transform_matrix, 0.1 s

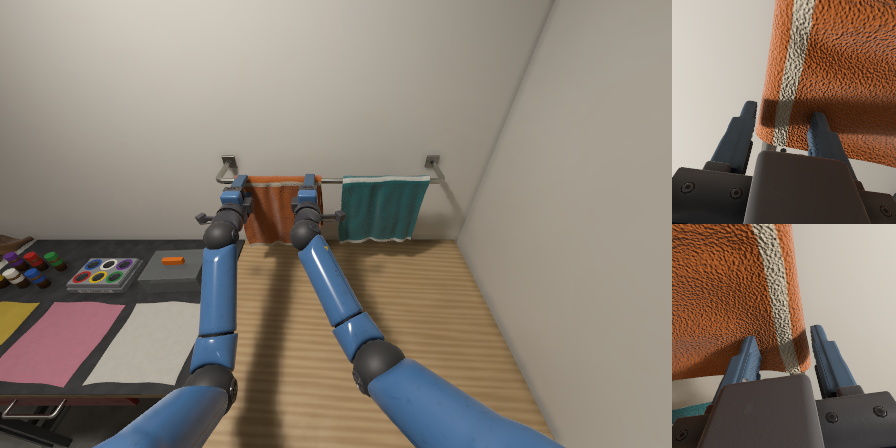R 806 78 1004, 100 2 0, 0 0 100, 50. L 802 278 1003, 100 2 0, 0 0 -100, 51. Base. Head 0 40. Camera 116 0 1433, 77 0 -64, 0 -100 0
right matrix: -0.020 0.000 1.000 0.806 1.000 0.004 0.020 0.078 -0.004 1.000 0.000 1.004; gripper: 0.050
left matrix: 0.019 -0.001 1.000 0.802 -1.000 -0.005 0.019 0.278 0.004 -1.000 -0.001 1.003; gripper: 0.051
base: 0.000 0.000 0.000
head: 0.001 0.698

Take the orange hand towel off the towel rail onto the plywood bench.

right matrix: -0.020 0.000 1.000 0.814 1.000 0.004 0.020 0.078 -0.004 1.000 0.000 1.002
left matrix: 0.019 -0.001 1.000 0.809 -1.000 -0.004 0.019 0.279 0.004 -1.000 -0.001 1.002
head: 0.000 0.700
